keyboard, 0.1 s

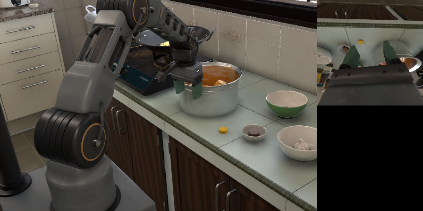R 59 514 1142, 5 100 7, -72 -1 70, 63. Camera 694, -4 44 90, 100 8 0

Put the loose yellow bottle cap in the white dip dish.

> d17 f13 w4 i1 q1 x5
